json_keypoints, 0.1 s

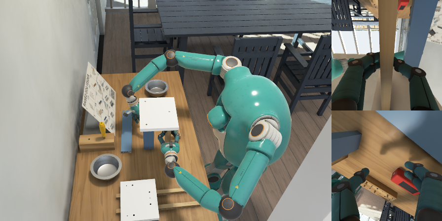R 511 -217 79, -31 15 -94, 50 -82 -30, 79, tips 0 -49 145, 12 48 147, -12 48 146. L 395 4 232, -6 -100 -2, 100 -6 3, 11, tips 0 14 145, 12 -14 146, -12 -13 146. Base. Camera 573 957 1283, -12 -72 -68, -99 13 4
{"right": {"points": [547.9, -235.2, 191.6, 486.1, -176.3, 93.7, 535.4, -257.3, 64.2], "thumb": [0.0, -48.7, 145.3], "index": [11.5, 47.5, 146.6], "middle": [-11.5, 48.0, 146.4]}, "left": {"points": [402.1, 123.6, 234.1, 410.6, 2.9, 232.8, 379.6, 4.7, 231.8], "thumb": [0.0, 14.4, 145.0], "index": [11.5, -14.1, 146.0], "middle": [-11.5, -13.3, 146.3]}, "base": [0.0, 0.0, 0.000]}

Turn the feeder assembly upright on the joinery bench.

{"right": {"points": [563.2, -227.3, 187.8, 509.0, -151.1, 97.5, 536.5, -240.0, 61.2], "thumb": [0.0, -49.0, 145.3], "index": [11.5, 47.6, 146.6], "middle": [-11.5, 48.3, 146.4]}, "left": {"points": [402.1, 123.7, 235.1, 405.0, 3.3, 233.8, 384.6, 4.5, 233.1], "thumb": [0.0, -20.7, 122.9], "index": [11.5, 16.2, 128.8], "middle": [-11.5, 15.5, 130.5]}, "base": [0.1, 0.0, 0.000]}
